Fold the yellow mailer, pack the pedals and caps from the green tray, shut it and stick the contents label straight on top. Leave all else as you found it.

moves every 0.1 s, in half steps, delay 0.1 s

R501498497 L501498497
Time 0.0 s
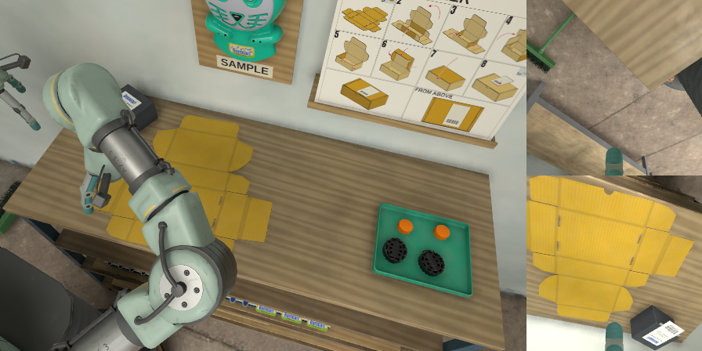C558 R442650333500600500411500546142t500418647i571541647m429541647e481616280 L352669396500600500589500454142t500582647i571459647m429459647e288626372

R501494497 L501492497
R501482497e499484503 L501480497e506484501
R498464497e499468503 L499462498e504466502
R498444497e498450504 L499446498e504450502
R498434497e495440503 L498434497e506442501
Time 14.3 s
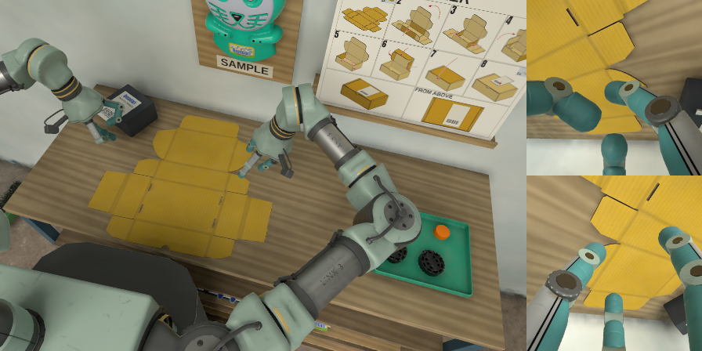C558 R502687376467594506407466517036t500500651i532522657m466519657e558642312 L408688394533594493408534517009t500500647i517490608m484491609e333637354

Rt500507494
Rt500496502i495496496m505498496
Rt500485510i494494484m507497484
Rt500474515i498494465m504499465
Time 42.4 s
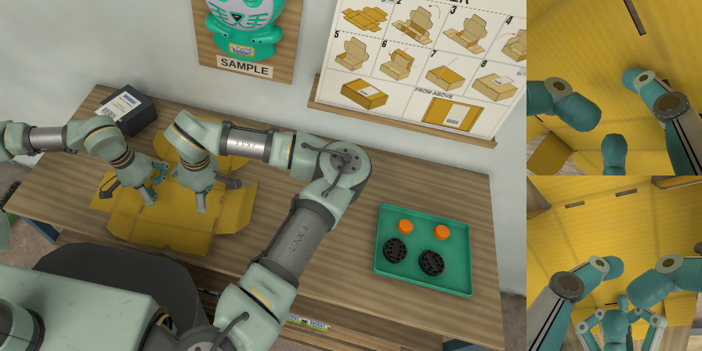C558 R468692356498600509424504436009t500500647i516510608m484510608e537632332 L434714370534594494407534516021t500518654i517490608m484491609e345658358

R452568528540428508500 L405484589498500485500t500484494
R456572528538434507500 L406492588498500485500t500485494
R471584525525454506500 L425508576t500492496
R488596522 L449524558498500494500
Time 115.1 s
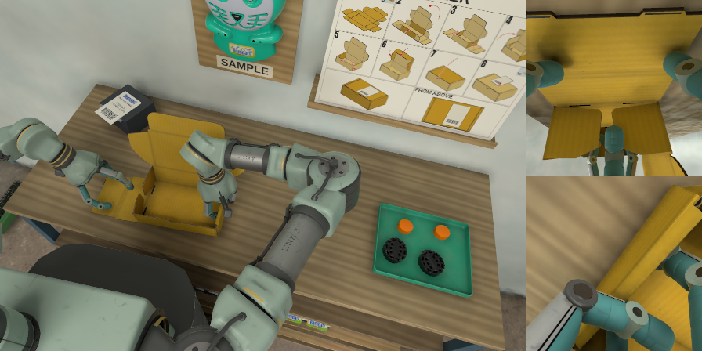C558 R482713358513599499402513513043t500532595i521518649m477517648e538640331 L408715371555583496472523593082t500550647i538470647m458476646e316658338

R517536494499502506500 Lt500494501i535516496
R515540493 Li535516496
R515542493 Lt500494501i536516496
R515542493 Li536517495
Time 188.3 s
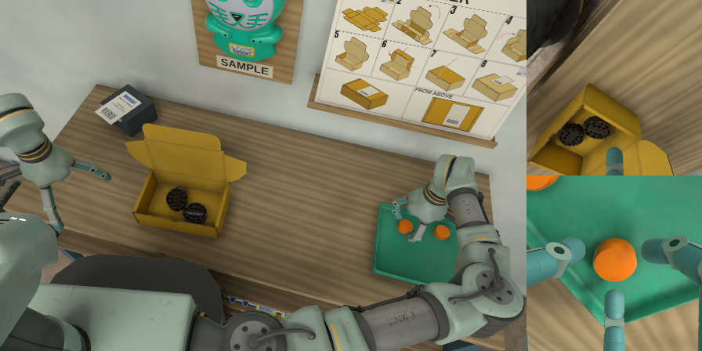C558 R605715349500600500404500471046t500468645i526515645m474515645e589642281 L398679347500600500413500549142t500582647i570459647m429459647e330618330

R498510497
Ri502501501
hold
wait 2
Rt500504500i497498500m503498500
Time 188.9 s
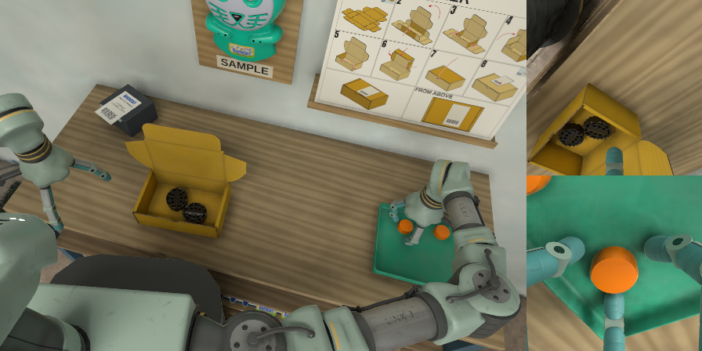C558 R604718349500600500404500471053t500466646i530517647m471517646e589643282 L398679347500600500413500549142t500582647i570459647m429459647e330618330

Ri496498500
Rt500504500i496498500m503498500
Rt500504500i496498500m503498500
Rt500504500i496498500m503498500
Rt500504500i496498500m503498500
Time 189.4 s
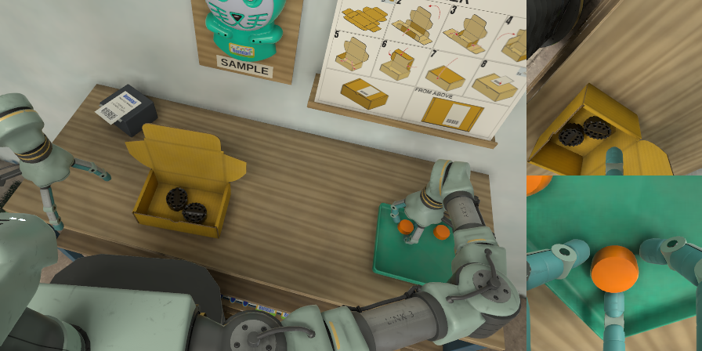C558 R604718349500600500404500471044t500470646i526515646m474515646e589643282 L398679347500600500413500549142t500582647i570459647m429459647e330618330

Rt500504500i496498500m503498500
Rt500504500i496498500m503498500
Rt500504500i496497500m503498500
Rt500501499i497498499m502499499
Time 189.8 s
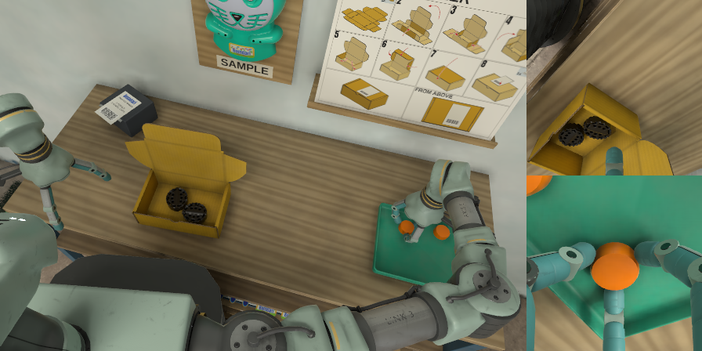C558 R604718349500600500404500471036t500475647i523513647m477513646e589643282 L398679347500600500413500549142t500582647i570459647m429459647e330618330

Rt500505498i493496497m507496497
Rt500508496i488493494m512494495
R497492499t500509496m512494495
R497468499
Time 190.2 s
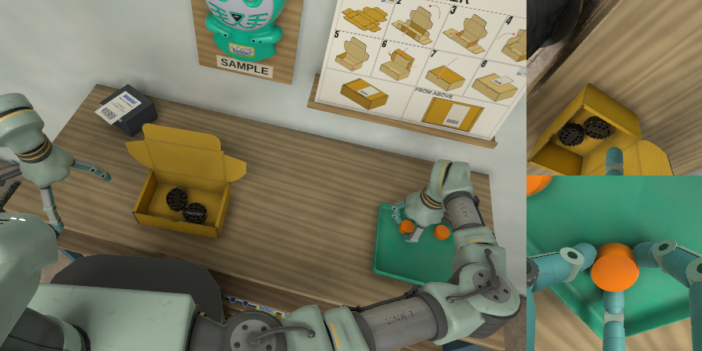C558 R605718349500600500404500471033t500476646i521512646m478512646e589643282 L398679347500600500413500549142t500582647i570459647m429459647e330618330

R492438498t500508497
R470410498500504500500t500505499i493496497m507496498
R441400497499506503500
R412406499498510504500
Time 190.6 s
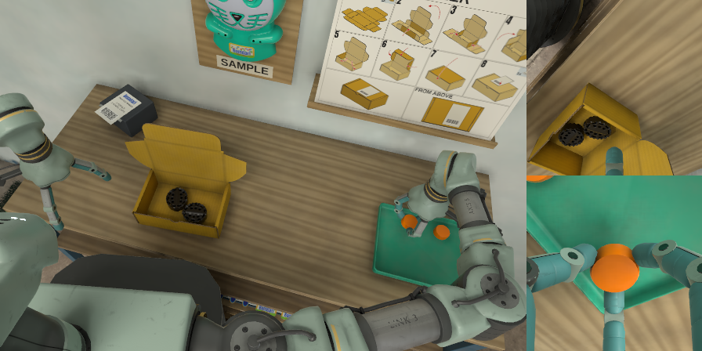C558 R602708349500600500404500472033t500476646i521512646m478512646e589641280 L398679347500600500413500549142t500582647i570459647m429459647e330618330

R393420499497514507500t500506498i491495497m508496497
R382436501495518508500t500507497i490494496m510495496e499482513
R377446500496520509500t500508496i489494495m511494495
R372462500495520510500
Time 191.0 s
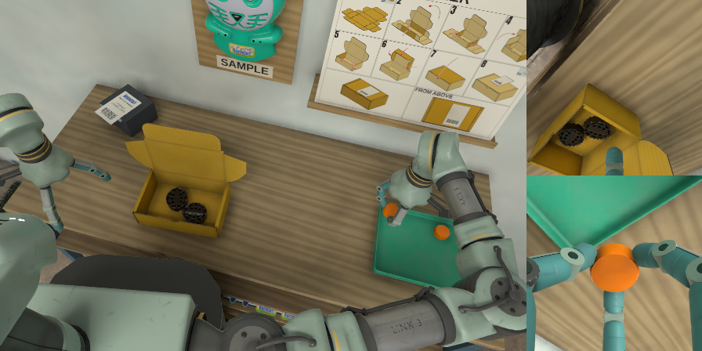C558 R584694349496600499402496481033t500476646i521512646m478512646e590637279 L398679347500600500413500549142t500582647i570459647m429459647e330618330

R369478498496518509500t500508497
R367492499495518508500
R367496499495516508500
R367500499495516508500
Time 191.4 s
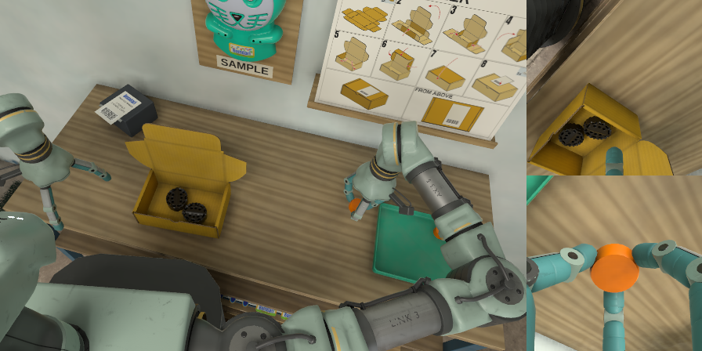C558 R561691349492600497401491492032t500476646i521512646m478512646e589636283 L398679347500600500413500549142t500582647i570459647m429459647e330618330

R367498499498516508500e480512558
R364500498498516508500e477508562
R364498498498516508500e472514568
R366500497498516508500e466516573
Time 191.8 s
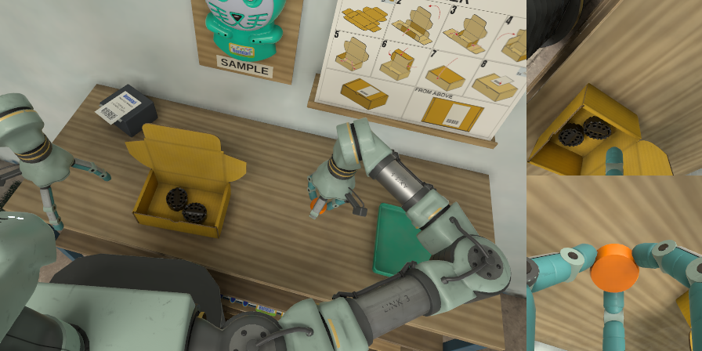C558 R537691349487599497401487502032t500476646i521512646m478512646e586638292 L398679347500600500413500549142t500582647i570459647m429459647e330618330

R367498499498516508500e461522577
R367500499497516507500e454528581
R367498499495516508500e444530587
R367500499495516508500e438532586
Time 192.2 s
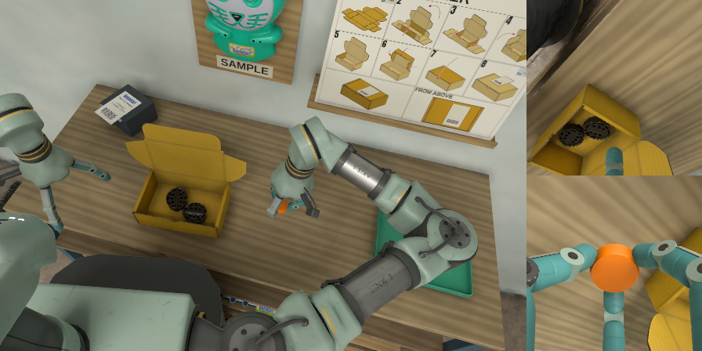C558 R514691349483598497402483512032t500476646i521512646m478512646e579642305 L398679347500600500413500549142t500582647i570459647m429459647e330618330

R367502499498516508500e431528586
R367500499498516508500e423530584
R367500499498516508500
R368502505497516507500
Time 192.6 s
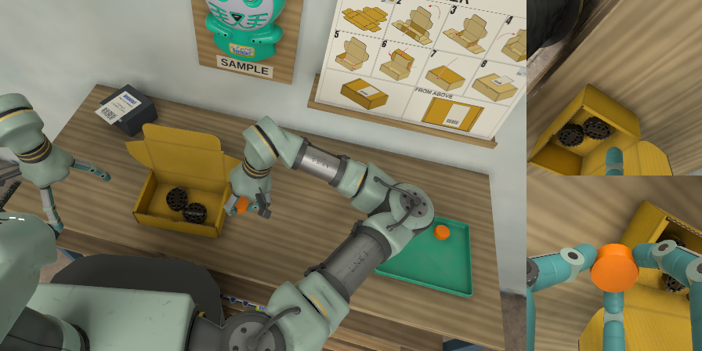C558 R490692349478598496405479522032t500476646i521512646m478512646e567647320 L398679347500600500413500549142t500582647i570459647m429459647e330619330

R370506511499512506500
R371510520499510506500
R371512524500508504500
R372514526499506503500
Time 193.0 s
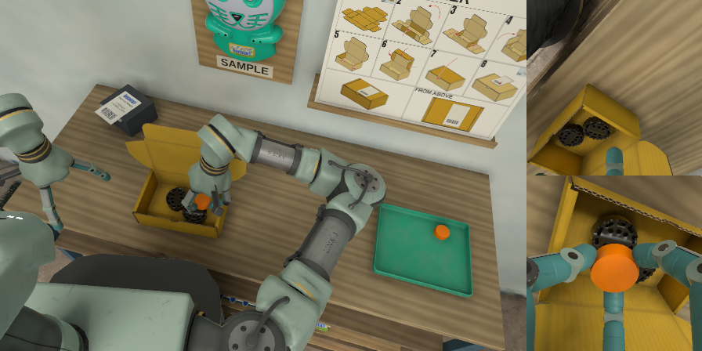C558 R464694353475597497407477530032t500476646i521512646m478512646e545653337 L398679347500600500413500549142t500582647i570459647m429459647e330618330

R375516527499506503500
R383514524499506503500
R398512522
R435506513
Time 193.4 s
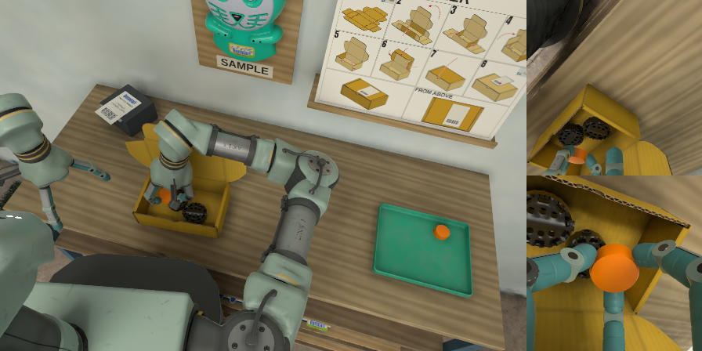C558 R445696357474596497409476533032t500476646i521512646m478512646e530655343 L397679347500600500413500549142t500582647i570459647m429459647e330618330

R470500505501502502500
hold
hold
R503498498501500502500
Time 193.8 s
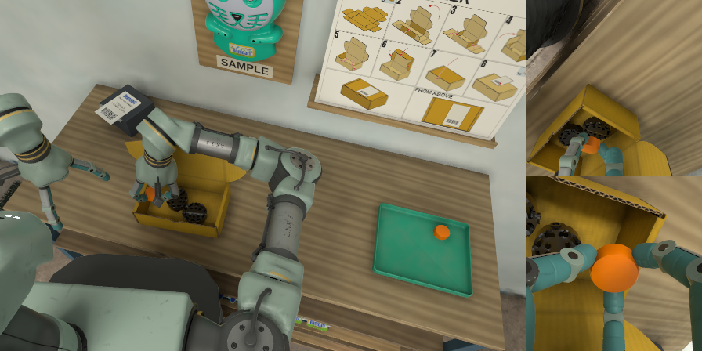C558 R439697358473596497409476534032t500476646i521512646m478512646e522656346 L398679347500600500413500549142t500582647i570459647m429459647e330618330

R502506499
R501540497
R501578497
R502594496
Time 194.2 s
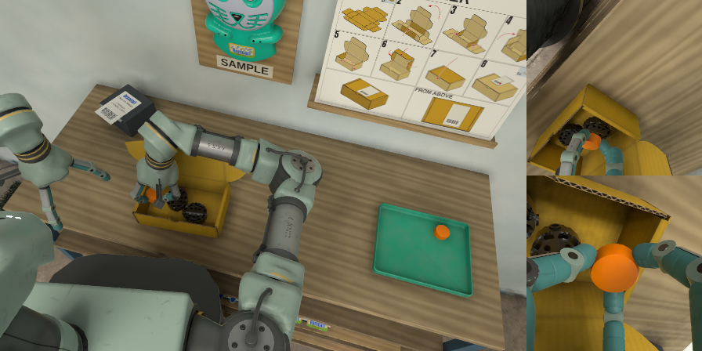C558 R439701358473596497409475534032t500476646i521512646m478512646e522657345 L397679347500600500413500549142t500582647i570459647m429459647e330618330

R503582498
R503556498
R502538499
R501518497
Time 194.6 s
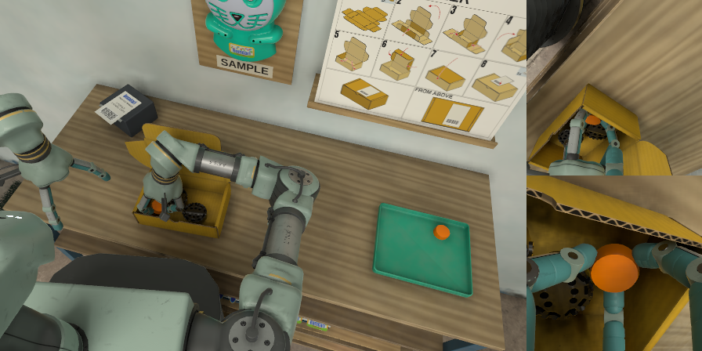C558 R439715358473596497409475533032t500476646i521512646m478512646e522667342 L398679347500600500413500549142t500582647i570459647m429459647e330618330

hold
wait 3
R503498498
R506498498
hold
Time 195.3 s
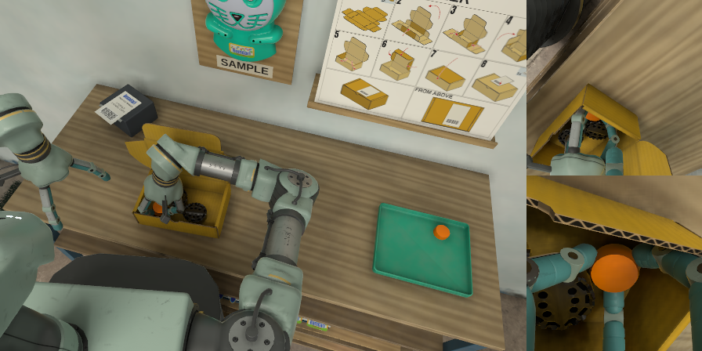C558 R439717358473596497409475534032t500476646i521512646m478512646e522668342 L397679347500600500413500549142t500582647i570459647m429459647e330618330

hold
hold
Rt500506498i492495497m508496497 Lt500495500i497502500m504502500
Rt500502499i497498499m503498499 Lt500488500i490506500m510506500
Rt500499500i501500500m499500500 Lt500488500m510506500
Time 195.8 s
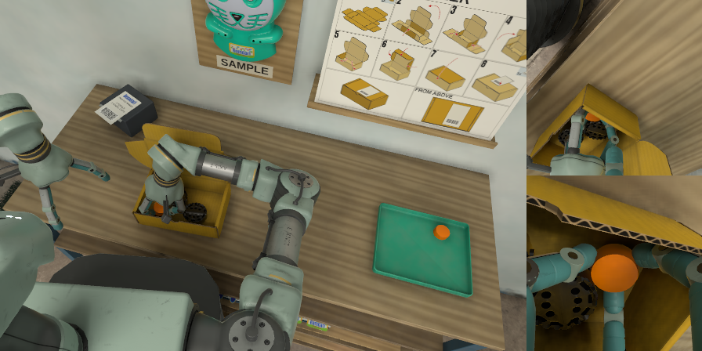C558 R439717358473596497409475534033t500476646i521512646m478512646e523668341 L397679347500600500413500549137t500576647i566462647m433462647e330618330

Rt500498500i502501500m498501500 Lt500490499i491505499m509505499
Rt500497500i502502500m498502500 Lt500494500i491505500m509505500
Rm498501500 Lt500495500i491505500m510505500
Lt500495500i490506500m510506500
